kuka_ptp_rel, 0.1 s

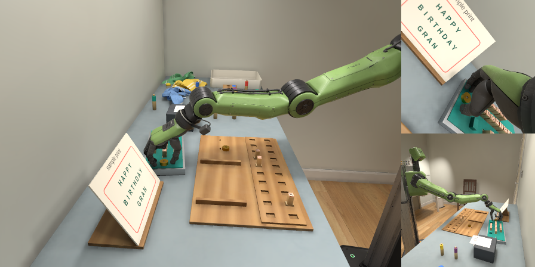R joints 59 27 35 -58 5, 697 -503 41, -5 -18 -98, 89 -45 4, 39, tips 15 20 124, 24 74 125, 6 74 126, -10 40 66. Torso joints 616. Base. Camera 1045 160 482, -53 -73 -42, -81 58 3

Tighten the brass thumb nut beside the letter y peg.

PTP_REL {A1 0.05, A2 -0.01, A3 -0.10, A4 0.06, A5 -0.02}
GRIP(30.5)
SET_thumb({thumb_x -0.1, thumb_y 2.2, thumb_z -0.1})
SET_index({index_x 0.0, index_y -2.1, index_z 0.0})
SET_middle({middle_x 0.0, middle_y -3.0, middle_z -0.5})
